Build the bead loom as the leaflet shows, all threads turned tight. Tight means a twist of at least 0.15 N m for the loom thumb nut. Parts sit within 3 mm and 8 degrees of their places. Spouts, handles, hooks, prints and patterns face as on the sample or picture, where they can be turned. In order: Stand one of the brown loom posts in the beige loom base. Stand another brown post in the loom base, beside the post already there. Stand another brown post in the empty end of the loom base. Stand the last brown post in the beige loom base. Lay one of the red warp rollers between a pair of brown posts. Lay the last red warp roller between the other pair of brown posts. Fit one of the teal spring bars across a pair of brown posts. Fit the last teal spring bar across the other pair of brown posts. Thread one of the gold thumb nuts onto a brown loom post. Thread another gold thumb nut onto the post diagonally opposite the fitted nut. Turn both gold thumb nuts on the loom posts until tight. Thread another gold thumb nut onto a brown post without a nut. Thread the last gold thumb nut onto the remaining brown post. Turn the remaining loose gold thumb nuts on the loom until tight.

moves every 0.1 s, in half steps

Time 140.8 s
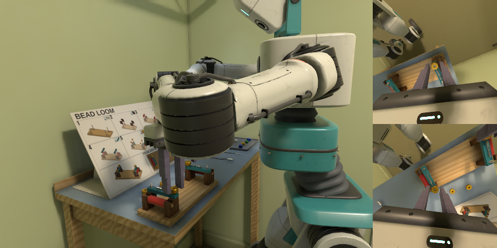C511 R501570447500600500412500452034e523490518 L492570396500600500437500423033e507511323

R502500499500388500500 L500500500502390499500
R502500499500390500500 L500500500502390499500
R500500500500390500500 L500500500500390500500
R498500501500390500500 L500500500500390500500
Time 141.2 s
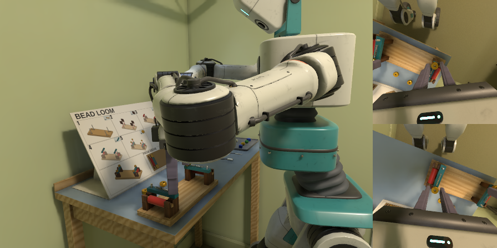C511 R501570447500600500467500406034e523491518 L492570396500600500504500400033e507513323

R498500501500398500500 L500500500500396500500
R500500500500436500500 L500500500500436500500e498494501
L500500500500478500500
hold
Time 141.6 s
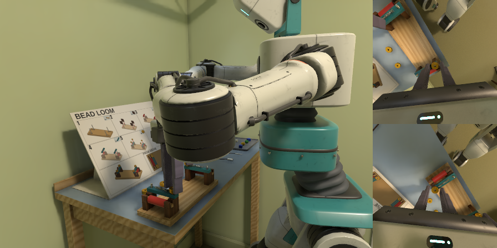C511 R501570447500600499526499403034e523492519 L492570396500600500560500420033e507512323

hold
R500500500500500500484 L500500500500500500485
hold
hold
hold
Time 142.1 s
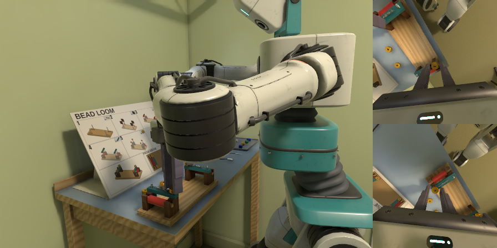C511 R501570447500600499526499403030e523492519 L492570396500600500560500420024e507512323

hold
hold
R500502500503508500500 L500500500500508500500
R500502500502546499493e499492496 L500502500500546500492
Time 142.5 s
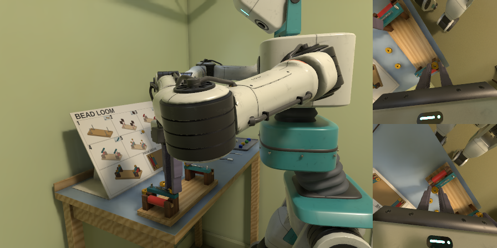C511 R501570447500600500519500402024e522492518 L492570396500600500554500416024e507512323

R500504500500586500500 L500504500500588500500
R500504500500606500500 L500504500500606500500
R498504501500610500500 L502504499500610500500
R498504501500610500500 L502504499500610500500
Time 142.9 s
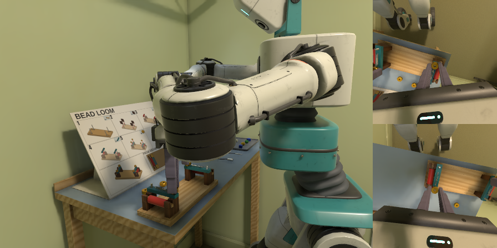C511 R501570447500600500453500412024e522491518 L492570397500600500489500401023e507512323

R498504501500610500500 L502504499500610500500
R498504501500612500500e500490497 L502504499500612500500
R498504501500612500500 L502504499500612500500
R498504501500610500500 L500504497498610501500
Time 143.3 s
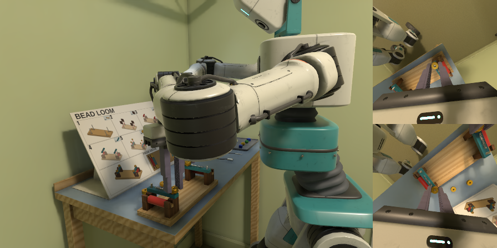C511 R501570446500600500403500476024e523489518 L492570397500600501419500441023e507512323

R501504502500610500500 L500504497497610500500e497490500
R501504502502610499500 L500504497497610500500
R501504502502610499500 L500504497500610500500
R501504502502610499500 L500502497500610500500
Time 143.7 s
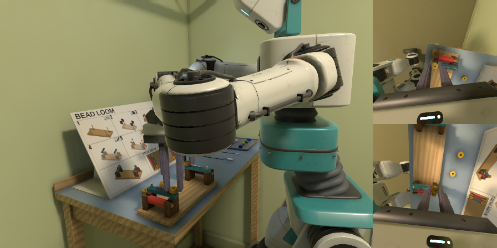C511 R501570447500600500423500563024e523488517 L492570397500600501405500530023e507510323

R501504502500612500500e501486494 L499502498498610501500
R501504502500612500500 L499502498498612501500
R501504502500610500500 L499502498498612501500
R501504502500610497500 L499502498500610500500
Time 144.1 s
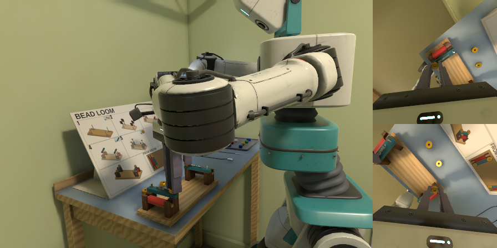C511 R501570447499600500495500600024e523485517 L492570397500600500458500591023e507510323

R501504502500610497500 L499502498500610500500e500490497
R502504499500610500500 L499502498501610502500
R500502500500612500500 L500502500500612500500
R500502500500612500500 L502502499500612500500
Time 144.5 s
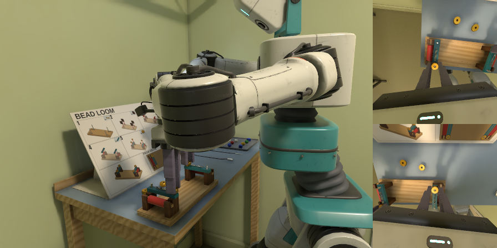C511 R501570447500600500570500571024e523483516 L492570397500600500538500592024e507509323

R500502500500612500500e502480493 L500502500500612500500
R500502500500612500500 L500502500500612500500
R500500500500604500500 L500500500500604500500
R500500500502564499500 L499500498500566500500
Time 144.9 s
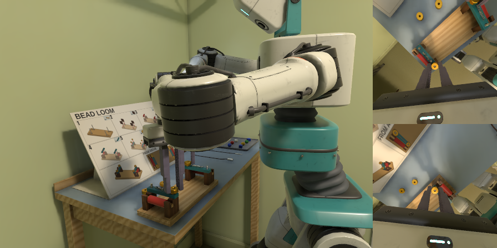C511 R501570447500600500600500509024e524479515 L492570397500600500589500546023e507509323

R500500500500524500500
L500500500
hold
R500500500500500500520 L500500500500502500519
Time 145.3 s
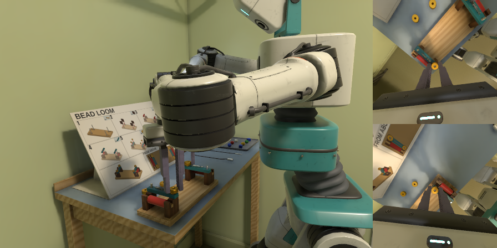C511 R501570447500600500600500499024e524479515 L492570396500600500593500536023e507509323

hold
hold
hold
R499498498 L500498500500498500500
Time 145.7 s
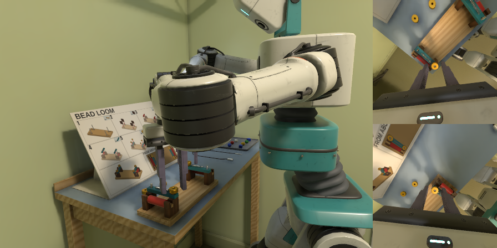C511 R501570447500600500600500499044e524479515 L492570396500600500593500536042e507509323

R497490500500496500500 L500490500500492500500
R493480498500488500500 L500480500500482500500
R483478498500474500500 L500478497500464500500
R472482497500458500500 L500480497500446500500
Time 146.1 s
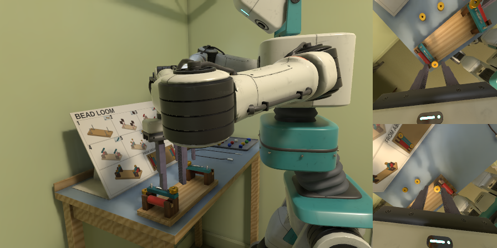C511 R498566446500600500599500513044e524478514 L492566396500600500584500554042e507508323

R462490495500442500500 L500488497500428500500e500490500
R454498494500432500500 L499494496500416500500
R451506493500426500500 L501496494500410500500
R452516495501426502500 L501496494500408500500
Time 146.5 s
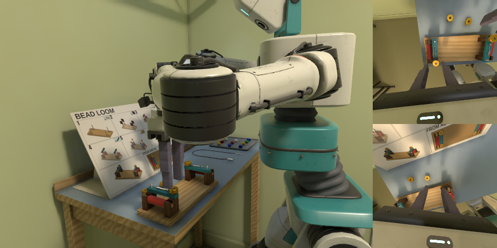C511 R488566445501600500580500560044e522482511 L492564395500600501536500593042e507507322

R455530495501432502500 L499498496500408500500
R459542494500438500500 L500498497500408500500
R466546496500450500500 L502498496500408500500
R476542499500464503500 L501496494500410500500e503492495
